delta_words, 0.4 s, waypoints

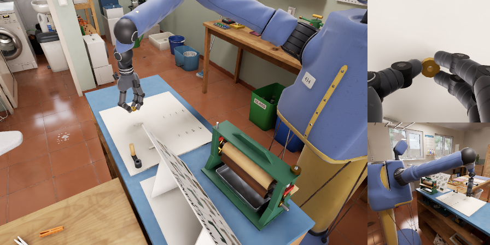R -245 625 904, 0 100 0, 58 0 82, 15, tips 0 -20 176, 15 16 178, -15 18 177. Base. Camera 1595, 0 62 78, 100 0 0

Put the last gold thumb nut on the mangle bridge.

R right 62 up 94 near 52 ccw 28 close 15t500517493i500487494m500486495 B500500500
